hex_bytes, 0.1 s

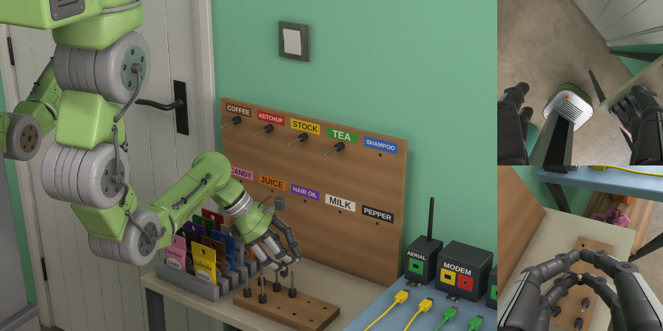R 61 871 1461, 62 78 -3, -24 15 -96, 0, tips 18 -7 146, 18 7 146, -18 9 147, -18 -9 147. L -398 745 1801, 0 100 0, 99 0 11, 126, tips 18 74 147, 18 -74 147, -18 -74 147, -18 74 147. Base. Camera 1011, -1 41 91, 100 3 0

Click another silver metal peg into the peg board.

89278C7D385C7B9965FFF800800800800800800800800800800800800800800800800800800000800800800800800800800800800800800800800800800
